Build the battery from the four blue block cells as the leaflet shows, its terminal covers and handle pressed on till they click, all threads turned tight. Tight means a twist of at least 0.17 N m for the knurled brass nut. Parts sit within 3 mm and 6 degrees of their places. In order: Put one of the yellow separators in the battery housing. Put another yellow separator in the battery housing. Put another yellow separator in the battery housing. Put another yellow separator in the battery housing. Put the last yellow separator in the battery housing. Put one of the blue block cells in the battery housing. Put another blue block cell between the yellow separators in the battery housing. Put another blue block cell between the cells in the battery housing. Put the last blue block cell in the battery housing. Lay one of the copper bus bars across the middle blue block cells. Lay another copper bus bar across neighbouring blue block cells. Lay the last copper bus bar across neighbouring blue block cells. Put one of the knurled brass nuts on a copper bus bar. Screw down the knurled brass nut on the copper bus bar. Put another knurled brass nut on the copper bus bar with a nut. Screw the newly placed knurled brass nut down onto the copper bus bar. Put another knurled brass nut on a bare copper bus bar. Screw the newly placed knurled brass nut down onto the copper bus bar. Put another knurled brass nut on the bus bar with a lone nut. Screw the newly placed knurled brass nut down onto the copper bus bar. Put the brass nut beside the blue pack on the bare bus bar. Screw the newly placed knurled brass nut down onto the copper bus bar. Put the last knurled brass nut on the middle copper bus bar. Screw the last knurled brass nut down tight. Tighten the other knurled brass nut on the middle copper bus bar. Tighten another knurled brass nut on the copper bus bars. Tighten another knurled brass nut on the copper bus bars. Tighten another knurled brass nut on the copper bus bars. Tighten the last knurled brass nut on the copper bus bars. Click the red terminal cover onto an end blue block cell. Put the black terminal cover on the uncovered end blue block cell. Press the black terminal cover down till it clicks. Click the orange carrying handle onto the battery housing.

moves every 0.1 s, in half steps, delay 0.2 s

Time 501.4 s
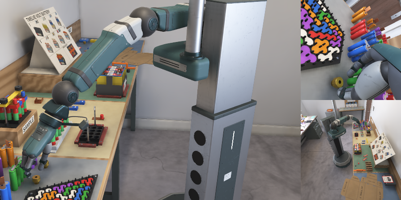C522 R421644462481598511453501412017t515525624i515569625m507544574e495548539

hold
hold
R501510501
R503520500
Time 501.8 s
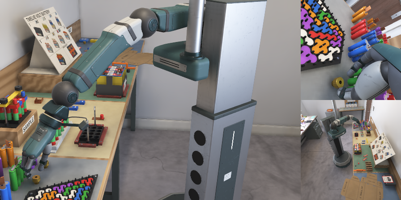C522 R421644461481598511453501412017t515525624i515569625m507544574e495549539

R503526500
R503522500
R503514500
hold
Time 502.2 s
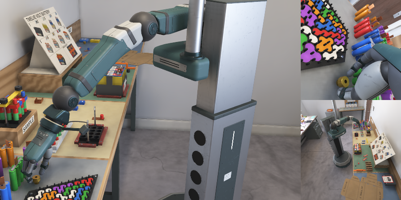C522 R421648461481598511453501412017t515525624i515569625m507544574e495552538

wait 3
Rt500504500i500495500
hold
Rt500504500i500495500
Rt500503500i501494500
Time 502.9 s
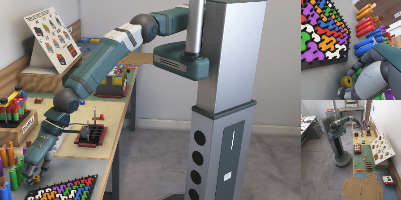C522 R422649461481598511453501412016t515525624i515568625m507544574e495553538

Rt500503500
Rt500500501i500499500
Rt500503499i500496498
Rt501507498i501492497m500500497
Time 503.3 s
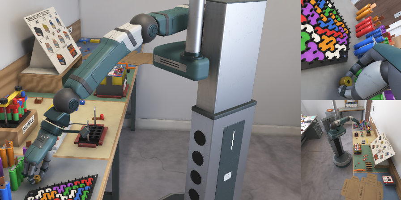C522 R422649461481598511453501412009t515529624i516562626m507544574e495553538

Rt501510497i502490497
Rm500500497
Rt500510497m500500497
Rm500500497
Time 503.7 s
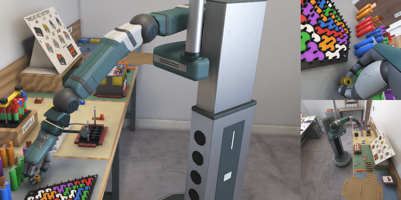C522 R422649461482598511453501412008t516529624i516560625m507544572e495553538

Rm500500497
R500496500
R501478501t501509498i501490497m500500497
R506462503
